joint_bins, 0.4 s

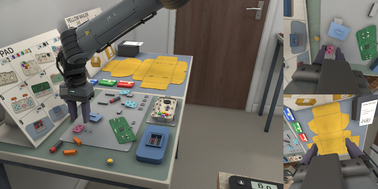R joints -9 -7 13 111 -25 -102 10, 370 -268 257, 0 0 -100, 0 -100 0, 94. L joints 3 23 -13 62 -40 -53 -47, 369 347 39, 0 0 -100, -100 6 0, 36. Torso joints 743. Base. Camera 9 964 470, 21 -87 -45, -97 -24 0

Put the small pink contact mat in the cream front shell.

128 128 128 128 128 128 128 255 134 126 122 111 137 139 120 97 128 128 128 128
